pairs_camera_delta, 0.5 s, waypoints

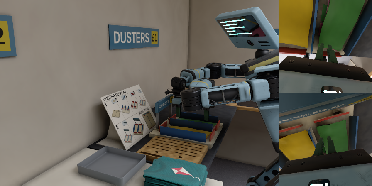R 251 133 1522, 8 93 37, 46 -36 81, 14. L 404 149 1443, 9 93 36, 46 -36 81, 14. Base. Camera 551, -1 -98 -21

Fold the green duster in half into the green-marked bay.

R: position x=+29 y=-60 z=+24 rotation rx=-3.3 ry=-0.3 rz=+1.3 grip=+38 | L: position x=+30 y=-61 z=+25 rotation rx=-2.9 ry=-0.3 rz=+1.5 grip=+37
